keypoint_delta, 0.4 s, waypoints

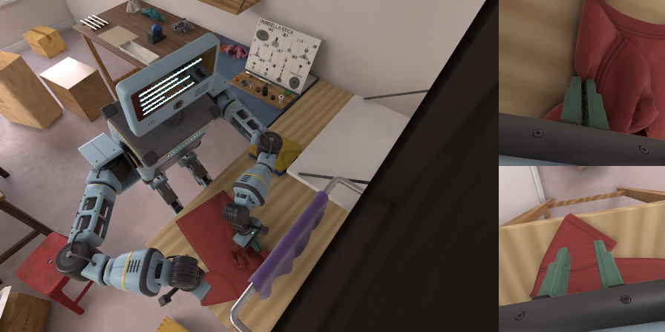R -207 965 196, -1 100 0, -81 -1 59, 30. L -8 1054 365, 34 90 -26, -60 0 -80, 4. Base. Camera 1854, -3 81 58, 100 4 0

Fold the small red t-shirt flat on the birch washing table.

R500500500 L512497514498500497503500504 B500500500
